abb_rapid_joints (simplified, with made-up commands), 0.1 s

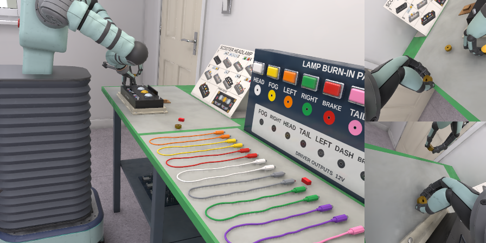R joints 68 16 -85 101 48 -85 103, 387 106 14, 0 0 -100, 86 51 0, 20, tips 13 22 105, 17 55 106, 4 55 106. L joints 86 77 -110 123 39 -42 92, 451 238 72, 0 0 -100, -94 35 0, 16, tips 13 -25 104, 17 -53 105, 3 -54 105. Torso joints 245. Base. Camera 22 -1431 381, 38 87 -31, 92 -38 7
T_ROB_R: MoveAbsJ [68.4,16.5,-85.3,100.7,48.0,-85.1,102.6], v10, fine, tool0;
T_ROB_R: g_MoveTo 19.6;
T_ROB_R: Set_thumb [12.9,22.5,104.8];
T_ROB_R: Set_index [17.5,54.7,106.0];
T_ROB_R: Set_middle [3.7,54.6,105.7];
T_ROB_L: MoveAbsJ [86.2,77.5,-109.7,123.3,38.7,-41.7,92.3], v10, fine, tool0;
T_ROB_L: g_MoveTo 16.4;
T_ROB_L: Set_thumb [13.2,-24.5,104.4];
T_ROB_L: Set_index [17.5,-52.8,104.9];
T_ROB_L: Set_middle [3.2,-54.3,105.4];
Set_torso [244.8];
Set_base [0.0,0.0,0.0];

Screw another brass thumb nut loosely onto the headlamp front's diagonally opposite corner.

T_ROB_R: g_MoveTo 3.5;
T_ROB_R: Set_thumb [13.4,31.9,101.8];
T_ROB_R: Set_index [17.5,45.7,103.4];
T_ROB_R: Set_middle [3.7,52.1,104.1];
T_ROB_L: MoveAbsJ [86.2,77.5,-109.7,123.3,38.7,-41.6,92.3], v10, fine, tool0;
T_ROB_L: g_MoveTo 1.4;
T_ROB_L: Set_thumb [13.3,-34.7,101.9];
T_ROB_L: Set_index [17.4,-47.6,103.7];
T_ROB_L: Set_middle [3.5,-48.3,103.4];
Set_base [-0.1,0.2,0.0];
